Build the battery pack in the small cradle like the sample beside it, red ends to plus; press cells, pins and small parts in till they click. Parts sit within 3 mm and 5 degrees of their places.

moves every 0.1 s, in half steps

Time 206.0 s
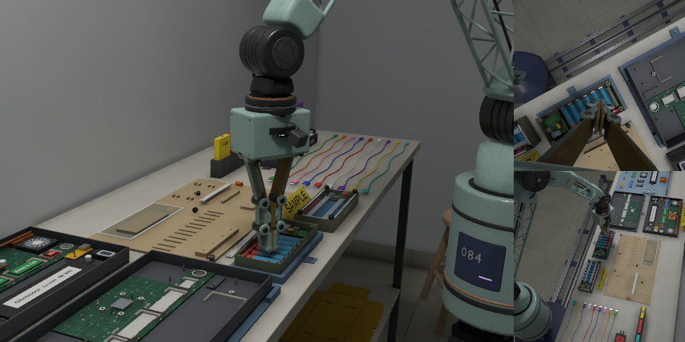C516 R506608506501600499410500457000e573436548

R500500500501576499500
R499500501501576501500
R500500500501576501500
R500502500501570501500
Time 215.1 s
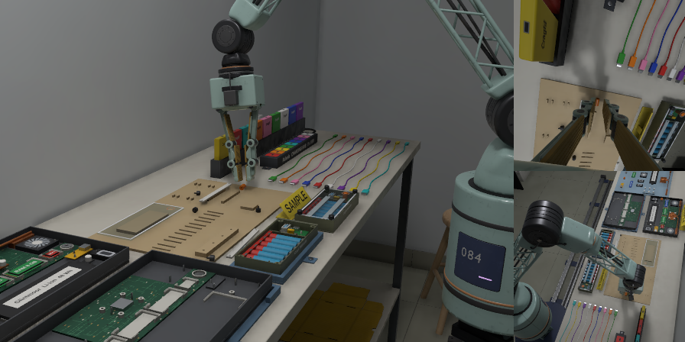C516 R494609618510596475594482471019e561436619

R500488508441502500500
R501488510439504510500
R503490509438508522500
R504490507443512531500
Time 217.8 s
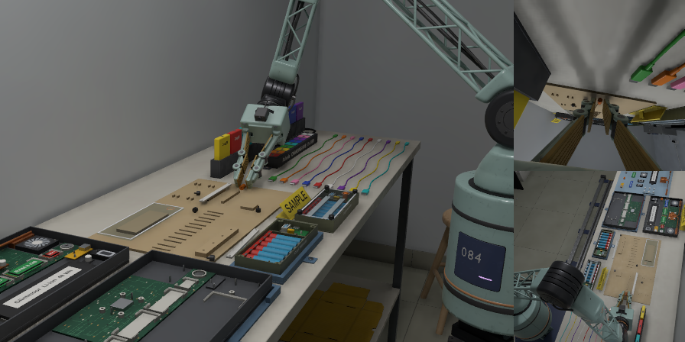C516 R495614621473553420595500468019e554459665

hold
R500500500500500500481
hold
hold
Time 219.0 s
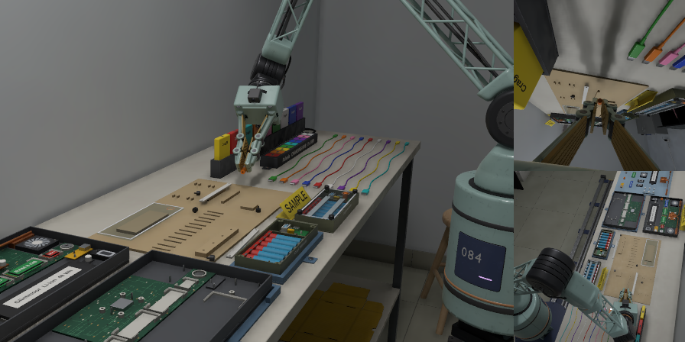C516 R494602620485561422596491475010e559450657

R489492494526468458500
R489506491534464455500
R490510490544464456500
R492510486553466465500
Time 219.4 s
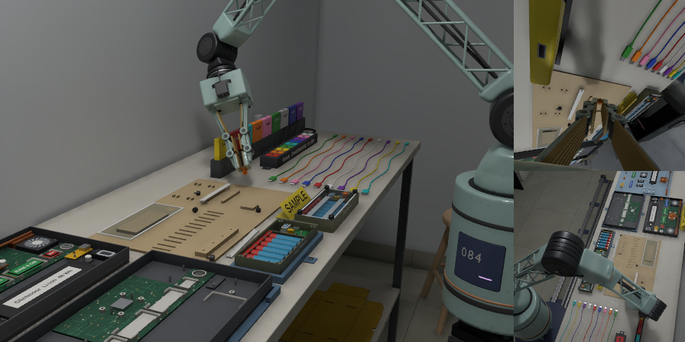C516 R492603619526578443593464493010e549452641

R494510486560468475500
R497510486562470483500
R497510486564472496500
R500510486562474506500
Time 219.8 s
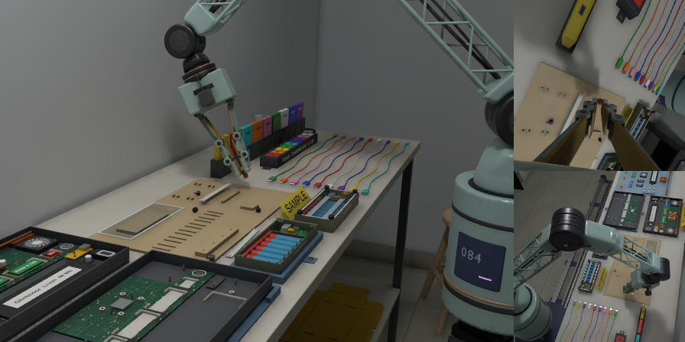C516 R492605616542590488590457494010e544451617

R504510484562474517500
R506512486559472526500
R507508487552472533500
R507510490539476537500
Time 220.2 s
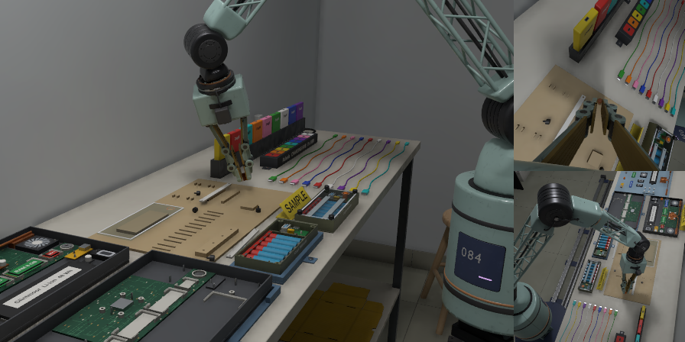C516 R493607613522592531598478498010e552442594

R507510490528478537500
R506512492521480530500
R507516493515486524500
R506520494508492514500
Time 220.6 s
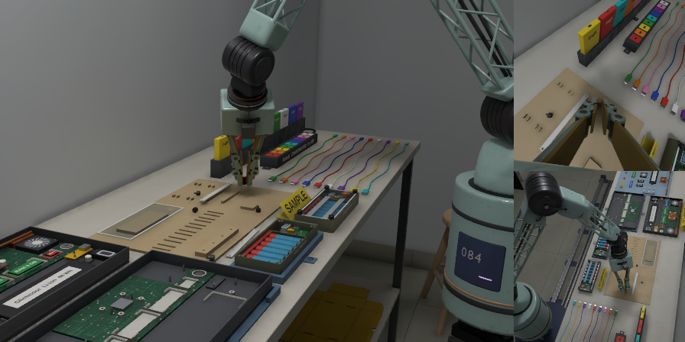C516 R495610612497589546600499509010e560436584

R503520497503496506500
R499514499
R500506500500500500510
R500500500500500500508
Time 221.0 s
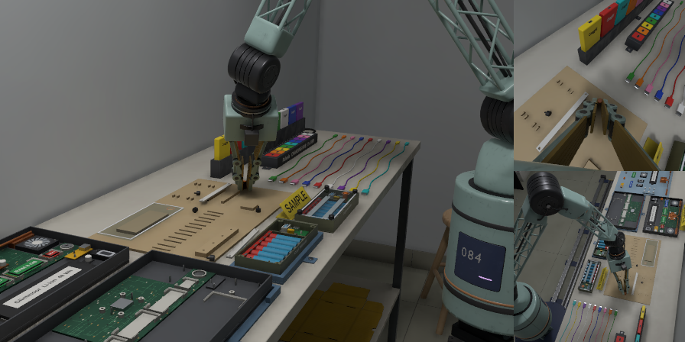C516 R495613612495588547600500510012e559437582

R500500500
hold
hold
hold
R500486500497512503500
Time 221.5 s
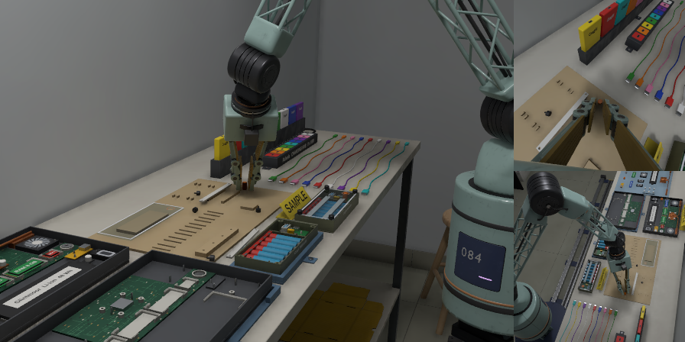C516 R495613612495588547600500510019e559437582

R499474501493526507500
R497478506486544511500
R494492508480562514500
R493498510479572515500
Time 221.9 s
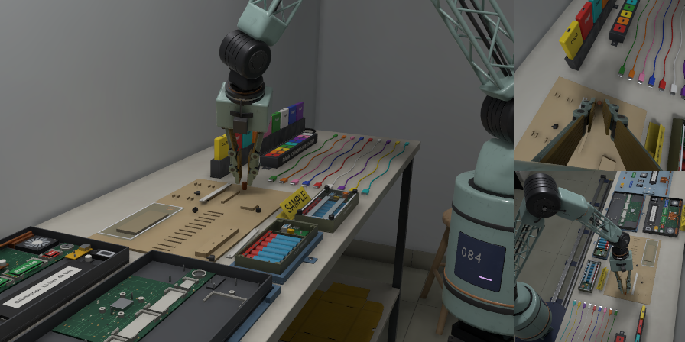C516 R494609613502592539597508477019e561435588

R494498506479572515500
R494496506480570517500
R497496508480570517500
R497496508479570515500
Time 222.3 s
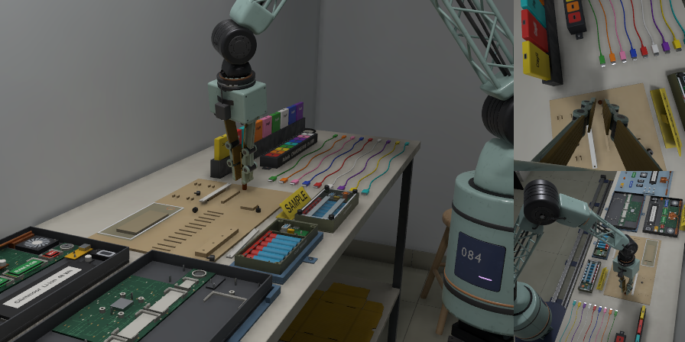C516 R493608614507597522569511428019e562434597

R496498507480564514500
R497498506484556513500
R499500504486544511500
R499500504489532508500
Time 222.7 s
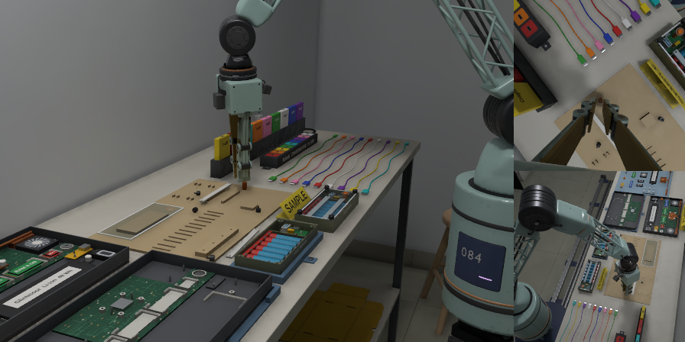C516 R492608615504600507531506405019e564432605

R499498504491524506500
R501498501494518503500
R501498501496514501500
R500500500497510503500
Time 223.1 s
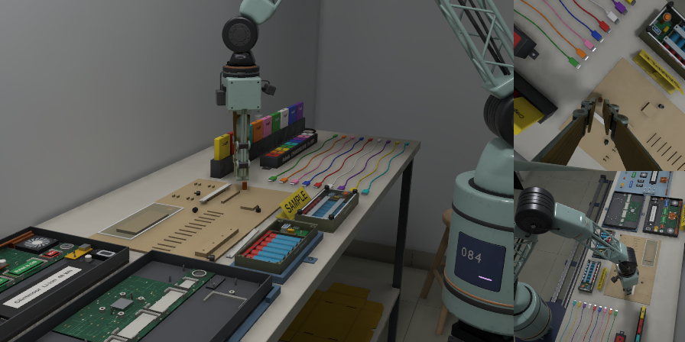C516 R492607616501600502515502401019e566432607

R499500501497508503500
R500500500499506501500
R500502500500504500500
R500502500500502500500
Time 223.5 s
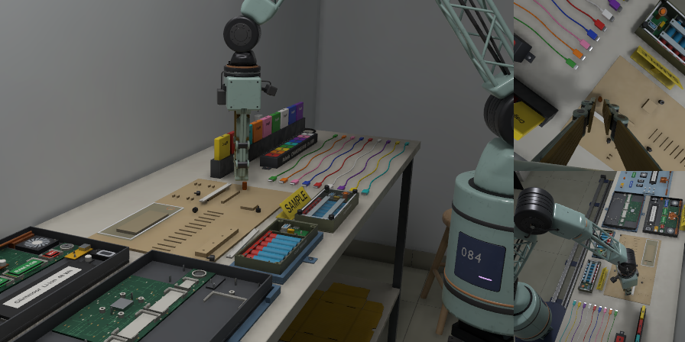C516 R492607616500600501510501401019e566431608

R499502501
R500502500
hold
hold
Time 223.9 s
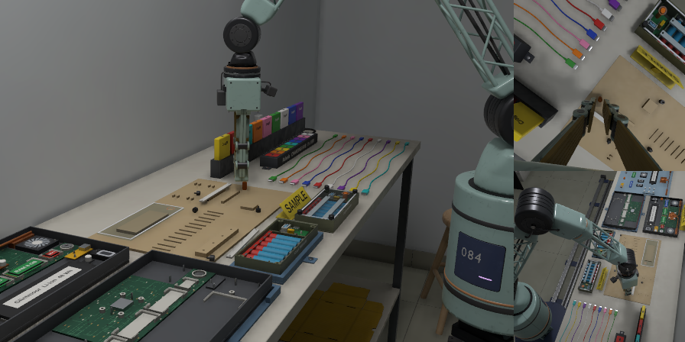C516 R492608616500600501510501401019e566432608

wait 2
R500508500
R501514499
R500516500
R500512500
